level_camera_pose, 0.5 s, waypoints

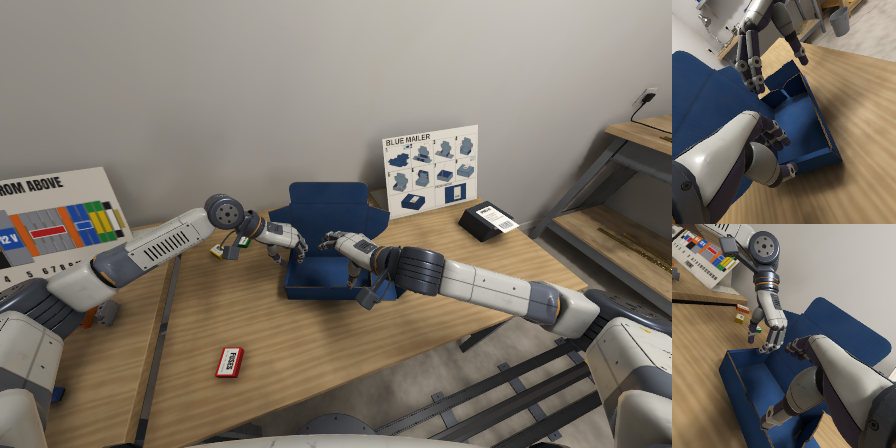R 1 461 318, -35 91 21, -59 -39 71, 96, tips 15 -12 123, 21 106 124, 4 106 125, -12 107 121, -28 103 103. L -128 513 369, 5 100 1, -98 5 -18, 26, tips 15 -26 124, 21 -67 125, 4 -67 125, -12 -67 122, -28 -70 109. Base. Head 0 45. Camera 615, 0 71 71, 100 0 0
R500615329465591521441461571096t500500500i500500500m500500500r500500500l500500500 L468628342505600501402505482026t500500500i500500500m500500500r500500500l500500500 B500500500 E500500

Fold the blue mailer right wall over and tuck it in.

R531612340466593511416465541096l500502500 L470621333513599503428511431026
